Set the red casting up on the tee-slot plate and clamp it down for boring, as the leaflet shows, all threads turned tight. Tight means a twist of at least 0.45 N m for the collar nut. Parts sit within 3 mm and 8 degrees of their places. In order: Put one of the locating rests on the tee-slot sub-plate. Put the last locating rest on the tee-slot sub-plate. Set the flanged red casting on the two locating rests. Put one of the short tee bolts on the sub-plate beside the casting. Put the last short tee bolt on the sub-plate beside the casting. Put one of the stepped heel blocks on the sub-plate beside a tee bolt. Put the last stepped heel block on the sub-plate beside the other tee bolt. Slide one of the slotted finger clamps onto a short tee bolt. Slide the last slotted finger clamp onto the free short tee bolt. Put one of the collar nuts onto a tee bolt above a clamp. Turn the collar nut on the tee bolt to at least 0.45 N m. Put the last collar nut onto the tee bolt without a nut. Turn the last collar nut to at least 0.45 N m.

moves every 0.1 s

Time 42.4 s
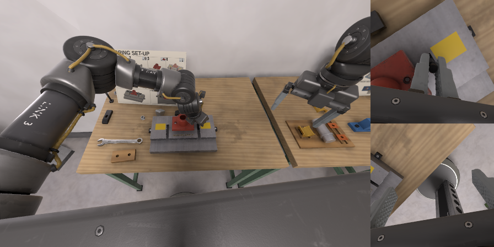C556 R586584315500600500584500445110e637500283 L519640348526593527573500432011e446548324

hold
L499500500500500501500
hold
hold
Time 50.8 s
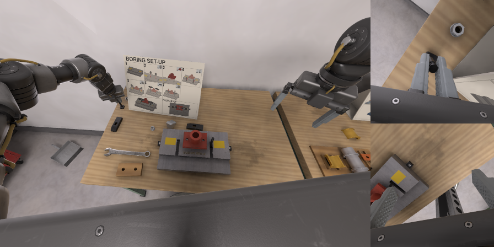C556 R586584315500600500584500445110e637500283 L403647389489594532595500533011e393554314

L500491491499503500500
L501482481498507500500
L505477467497513500500e470473482
L510478455496517500500e468474479
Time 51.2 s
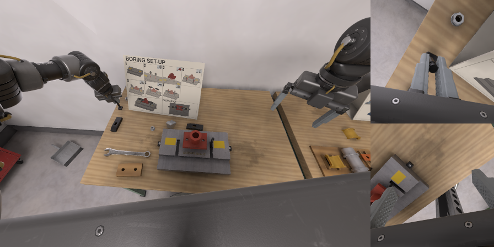C556 R586584315500600500584500445110e637500283 L404642381492595531597501523011e386548310

L516479450496519500500e471476479
L522480452496520500500e478479482
L527482454495520501500e487480487
L531483457496520500500e490482489
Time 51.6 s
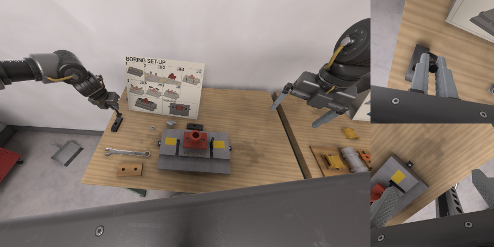C556 R586584315500600500584500445110e637500284 L412633362499596528600502496011e376539303

L535484458496521500500
L538484459497520499500
L540486461497520499500
L541488462497520499500
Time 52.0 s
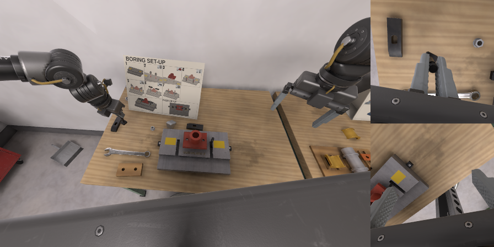C556 R586584315500600500584500445110e637500284 L427627346507597523595501468011e375533301

L543490464498521499500
L545492465499521499500
L546493466499520499500e521491514
L546495467499520498500e524492515
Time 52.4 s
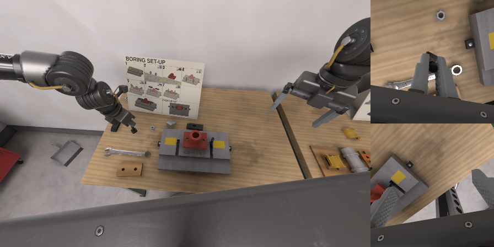C556 R586584315500600500584500445110e637500283 L445623331514597519582500442011e382530305

L547497467500520498500
L547500467500520498500
L547502467500520498500
L547506468501521497500
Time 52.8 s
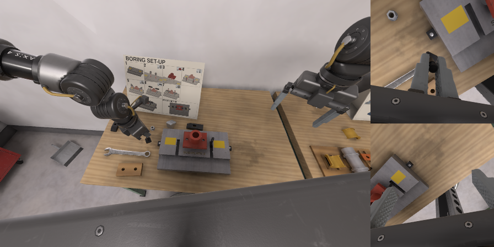C556 R586584315500600500584500445110e637500283 L464623318521597514562498422011e395529313

L546510469502520497500
L544514469502520497500e540516519
L542519469502520496500e541523516
L538524470502519496500
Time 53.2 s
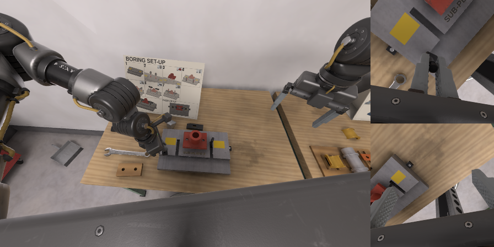C556 R585584315500600500584500445110e637500283 L483629306529595510537499407011e412537321

L529524476502516497500
L521520483502512497500
L511512490501507498500
hold
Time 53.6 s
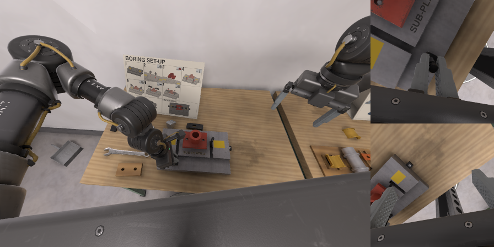C556 R585584315500600500584500445110e637500283 L492637298534594507519500402011e420548323

hold
hold
hold
L500505502
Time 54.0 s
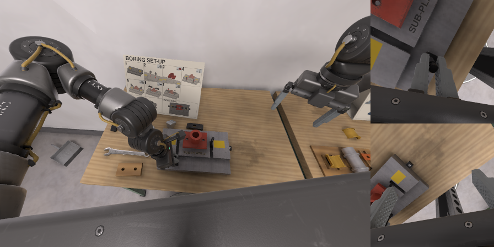C556 R585584315500600500584500445110e637500283 L492637298534594507519500402011e420548323

L499509505
L499509508
L499506509
L500503511
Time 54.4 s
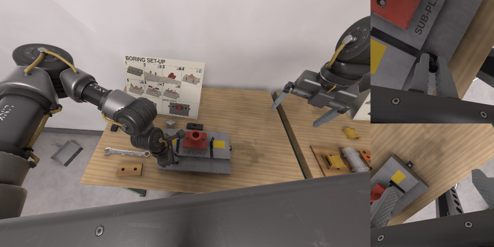C556 R586584315500600500584500445110e637500283 L492640301534594506519500402011e418551323

L501500511501500500500
L501500512
L501500513
L501500518
